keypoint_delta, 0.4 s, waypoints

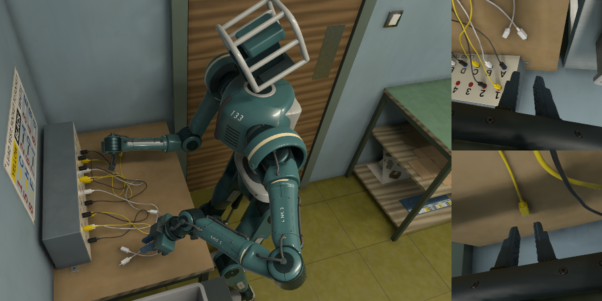R -369 1121 1114, -11 74 66, -98 2 -19, 22. L -166 1013 588, -67 74 2, -2 1 -100, 22. Base. Camera 1176, 6 70 71, 100 -8 0

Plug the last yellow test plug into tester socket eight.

R497541509501500499500500500 L500500500 B500500500
